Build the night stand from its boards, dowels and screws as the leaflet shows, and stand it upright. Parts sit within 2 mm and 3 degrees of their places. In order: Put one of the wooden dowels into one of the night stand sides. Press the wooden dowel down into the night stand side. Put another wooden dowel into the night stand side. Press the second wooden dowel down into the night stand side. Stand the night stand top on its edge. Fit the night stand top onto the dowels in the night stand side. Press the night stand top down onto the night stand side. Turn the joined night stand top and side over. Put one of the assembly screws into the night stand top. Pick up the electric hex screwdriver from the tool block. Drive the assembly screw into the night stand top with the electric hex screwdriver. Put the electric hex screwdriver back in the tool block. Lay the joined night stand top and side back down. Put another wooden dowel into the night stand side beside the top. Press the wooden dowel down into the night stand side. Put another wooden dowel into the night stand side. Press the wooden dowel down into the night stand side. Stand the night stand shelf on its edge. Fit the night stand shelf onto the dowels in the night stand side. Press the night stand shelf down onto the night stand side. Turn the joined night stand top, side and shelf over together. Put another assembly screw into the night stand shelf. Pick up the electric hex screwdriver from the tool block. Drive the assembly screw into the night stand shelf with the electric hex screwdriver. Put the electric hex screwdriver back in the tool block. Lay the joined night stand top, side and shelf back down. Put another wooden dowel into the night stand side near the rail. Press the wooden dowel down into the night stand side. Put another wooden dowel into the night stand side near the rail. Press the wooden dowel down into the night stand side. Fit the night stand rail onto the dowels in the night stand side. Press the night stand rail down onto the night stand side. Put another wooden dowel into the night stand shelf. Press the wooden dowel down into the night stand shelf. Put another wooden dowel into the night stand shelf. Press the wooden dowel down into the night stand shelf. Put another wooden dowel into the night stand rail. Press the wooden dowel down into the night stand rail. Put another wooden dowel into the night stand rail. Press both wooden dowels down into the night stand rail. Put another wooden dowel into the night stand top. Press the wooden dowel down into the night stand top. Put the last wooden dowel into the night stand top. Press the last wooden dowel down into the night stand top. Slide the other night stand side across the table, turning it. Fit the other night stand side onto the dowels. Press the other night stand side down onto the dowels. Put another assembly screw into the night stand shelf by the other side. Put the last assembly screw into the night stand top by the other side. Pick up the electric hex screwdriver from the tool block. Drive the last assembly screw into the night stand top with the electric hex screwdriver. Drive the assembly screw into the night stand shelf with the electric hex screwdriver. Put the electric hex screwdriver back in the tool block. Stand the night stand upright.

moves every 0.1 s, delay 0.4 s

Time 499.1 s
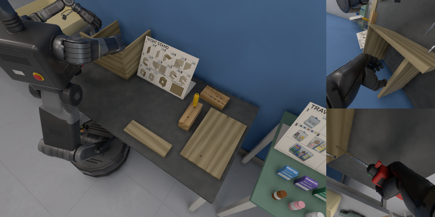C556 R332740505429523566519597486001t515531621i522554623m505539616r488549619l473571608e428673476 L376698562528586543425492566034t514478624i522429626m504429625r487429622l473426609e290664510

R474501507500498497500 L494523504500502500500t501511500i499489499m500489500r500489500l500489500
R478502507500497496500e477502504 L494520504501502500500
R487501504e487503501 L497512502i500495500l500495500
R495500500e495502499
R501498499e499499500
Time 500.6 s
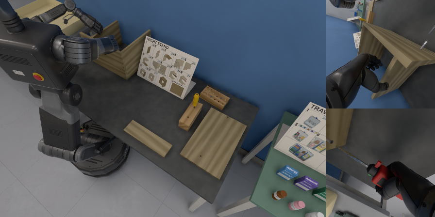C556 R322741508428526564523597487001t515531621i522554623m505539616r488549619l473571608e419674477 L374708565529586542427492568056t515489624i521418625m504418625r487418622l473415609e291667509

R503500501499498500500 L506513506
R502500501499498500500 L505512505
R502499500 L504509504
R502499500499499500500 L503506502
L502503500
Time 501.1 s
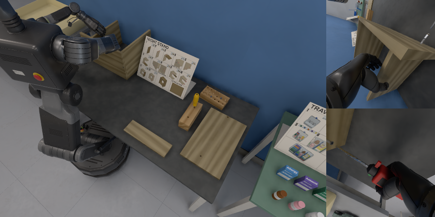C556 R323742509426526562522597487001t515531621i522554623m505539616r488549619l473571608e420673477 L377715569530586541427493568056t515489624i521418625m504418625r487418622l473415609e298668509

hold
hold
hold
Lt500496500i500503500m500503500r500503500l500504500
Lt500493500i500505500m500505500r500505500l500506500
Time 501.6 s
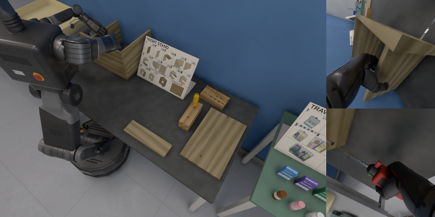C556 R324743509424526560522596486001t515531621i522554623m505539616r488549619l473571608e421672478 L378720571530586542427492568056t515489624i521418625m504418625r487418622l473415609e303668509

Li500505500r500505500l500506500
Lt500495500i500505500m500505500r500505500l500506500
Lt500496500i500504500m500505500r500505500l500506500
L501498499i500505500m500505500r500505500l500506500
Lt499496500i500504500m500505500r500505500l500505500
Lt499496500i500504500m500505500r500505500l500505500
Lt500496500i500504500m500505500r500505500l500505500
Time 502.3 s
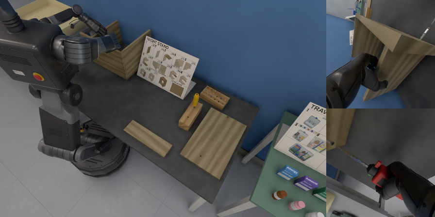C556 R324743509424526560522596486001t515531621i522554623m505539616r488549619l473571608e421672478 L378720570530586542427492568044t516482624i521424625m504423625r487423622l473422609e302668509

Lt500496500i500504500m500505500r500505500l500505500
Lt500495500i500504500m500505500r500505500l500505500
Lt500495500i500504500m500505500r500505500l500505500
Lt500495500i500504500m500505500r500505500l500505500
Lt500495500i500504500m500505500r500505500l500505500
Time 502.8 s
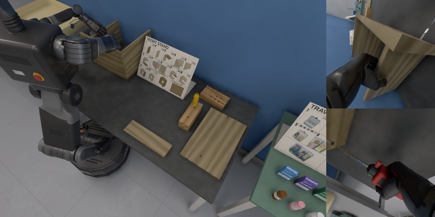C556 R324743509424526560522596486001t515531621i522554623m505539616r488549619l473571608e421672478 L378719571530586542427492568031t515477624i521430625m504431625r487431622l473431609e303668509

Lt500495500i500504500m500505500r500505500l500505500
Lt500495500i500504500m500505500r500505500l500505500
Lt500500499i500505500m500506500r500505500l500505500
Lt500493498i500502499m500502499r500503500l500501500
Lt501482494i500507497m501504497
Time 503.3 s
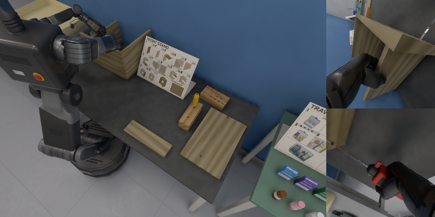C556 R324743509424526560522596486001t515531621i522554623m505539616r488549619l473571608e421672478 L378719571530586542427492568017t515469625i521437625m504439625r487439622l472439609e303668509

Lt503472489i500511495m501506496
Lt503471488i499513495m501507496r501504498
Li499514495m500508496r501506498
hold
Lr501505498
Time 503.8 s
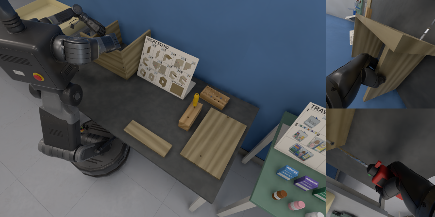C556 R324743509424526560522596486001t515531621i522554623m505539616r488549619l473571608e421672478 L378719571530586542427492568012t515468624i521439625m504442626r487444622l472444609e303668509

hold
hold
hold
hold
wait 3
R502498500 Lt503468485i499517494m501510496r501506497
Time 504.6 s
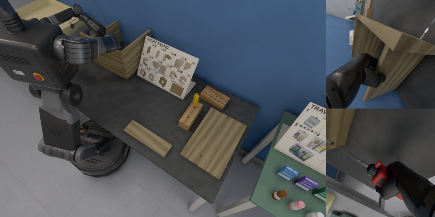C556 R324743509424526560522596486001t515531621i522554623m505539616r488549619l473571608e421672478 L378719571530586542427492568010t515466624i521440625m503442625r488444622l472443609e303668509

R503498502 Lt506454472i499525488m501514493r501508496
R504498503 Lt507451468i499527486m501515492
R504498504 Lt508450467i499528486m502516492l500501500
R504498503
R503498503
R503498501
R502497501
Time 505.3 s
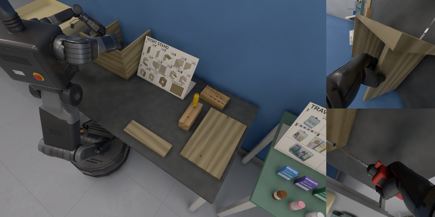C556 R325743510424526560522596486001t515531621i522554623m505539616r488549619l473571608e421671478 L378719571530586541427492568009t516465624i521440625m502443625r488445622l472443609e303668509

R503497501
R502497502
R503497502
R503497503500500500500
hold
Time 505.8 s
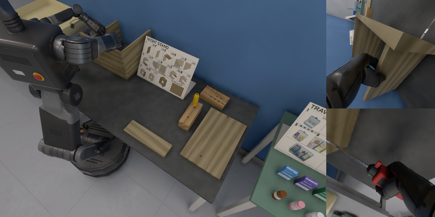C556 R326742512424526560522596486001t515531621i522554623m505539616r488549619l473571608e422670479 L379719571530586542427492568009t517465624i522440625m507442625r488445622l472444609e303668509

hold
R504499502
R504499503
hold
R504498503
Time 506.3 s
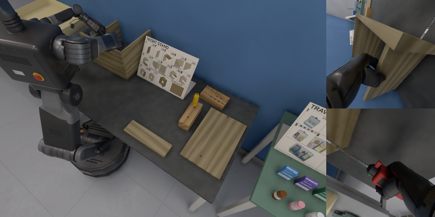C556 R326742512424526560522597486001t515531621i522554623m505539616r488549619l473571608e422670479 L379719571530586542427492568009t517465624i522440625m507442625r488445622l472444609e303668509

R504498503
R504498504
hold
R505499504
hold
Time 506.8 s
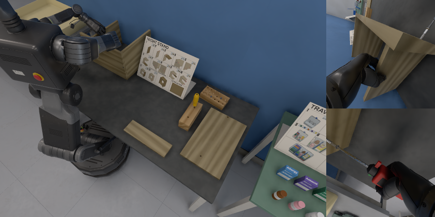C556 R326742512425526560522596486001t515531621i522554623m505539616r488549619l473571608e422669479 L379719571530586542427492568009t517465624i522440625m507442625r488445622l472444609e303668509

hold
R505498504 Lt506451467m498517491r501508496
hold
R505498504
L500499498m505514493
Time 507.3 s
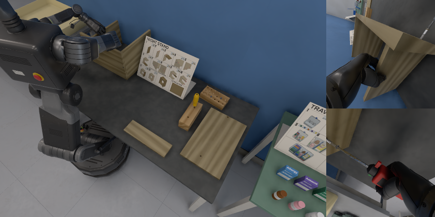C556 R326742513425526560522596485001t515531621i522554623m505539616r488549619l473571608e422669479 L379719571530586542427492568009t517465624i522440625m507442625r488445622l472444609e303668509

R505499505
L500499498500499500500
Lt506451468m501516492
R505498505
R505498505
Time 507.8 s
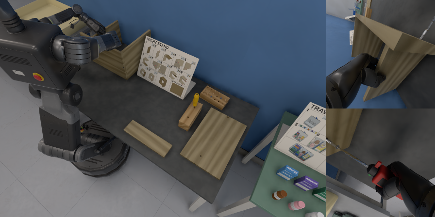C556 R327742513425527560522596485001t515531621i522554623m505539616r488549619l473571608e422669479 L378719571530586542427492568009t516465624i522440625m503443625r488445621l472444609e303668509

R506498505
hold
R506499506
hold
hold
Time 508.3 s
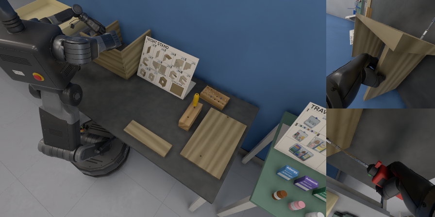C556 R327742513425527560522596485001t515531621i522554622m505539616r488549619l472571608e422669479 L379719571530586542427492568009t516465624i522440625m504442625r488445621l472444609e303668509

R506498505
R506498506
hold
R506498506
hold
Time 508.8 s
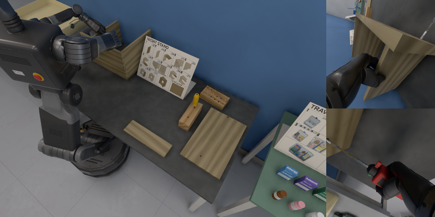C556 R327742514425527560523596485001t515531621i522554622m505539616r488549619l472571608e422668479 L379719571530586542427492568009t516465624i522440625m504442625r488445621l472444609e303668509

R506498506
R506499506
R506499506
R507499506
hold
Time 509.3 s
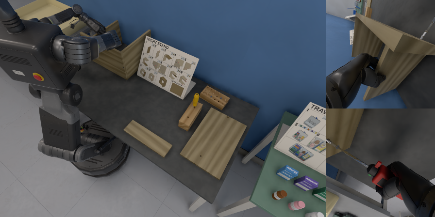C556 R327742514425527560522596485001t515531621i522554622m505539616r488549619l472571608e423668480 L379719571530586542427492568009t516465624i522440625m504442625r488445621l472444609e303668509

hold
R506498506
hold
hold
hold
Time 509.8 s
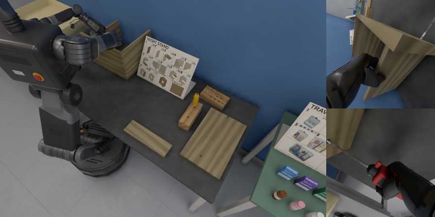C556 R327742514425527560523596485001t515531621i522554622m505539616r488549619l472571608e423668480 L379719571530586542427492568009t516465624i522440625m504442625r488445621l472444609e303668509

hold
hold
hold
R506499505
hold
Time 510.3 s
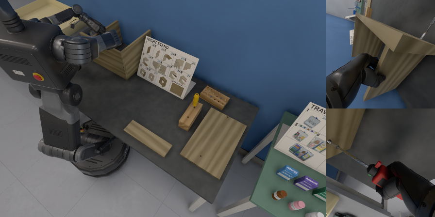C556 R328742515425527560523596485001t515531621i522554622m505539616r488549619l472571608e423668480 L379719571530586542427492568009t516465624i522440625m504442625r488445621l472444609e303668509

R506498505
hold
R506498505
hold
R506499506
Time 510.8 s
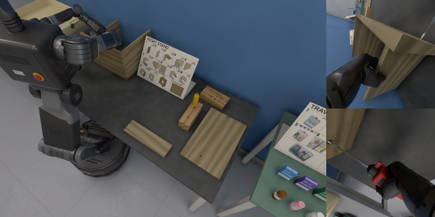C556 R328742515425527560523596485001t515531621i521554622m505539616r488549619l472571608e423667480 L379719571530586542427492568009t516465624i522440625m504442625r488445622l472444609e303668509

hold
R506498506
R506498506 Lt505451469m501517491r501509496
R506498506
Rt505538482i498488495m500499499r500499500l500498500
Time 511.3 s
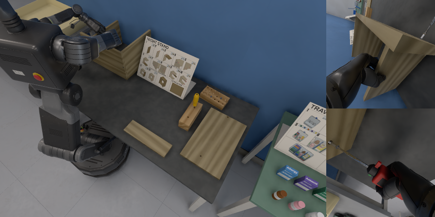C556 R328742515425527560523596485001t515531621i521554622m505539616r488549619l472571608e423667480 L379719571530586542427492568009t516465624i522440625m504442625r488445622l472444609e303668509

R506498506
R507498506
Rt505538483m500498499r500501500
R507499506 Lt506451468m496518490
Ri501490497r500499500
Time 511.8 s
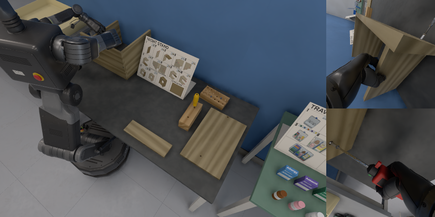C556 R328742516425528560523596485000t515531621i520553622m505539616r488549620l472571608e423667480 L379719571530586542427492567009t516466624i522441625m509442625r488445621l472444609e303668509

R506499506r500497499
R506498506 Lm501516492
Ri500487494r500500501
R506498506
R506498507i500488495m500498498r500502501
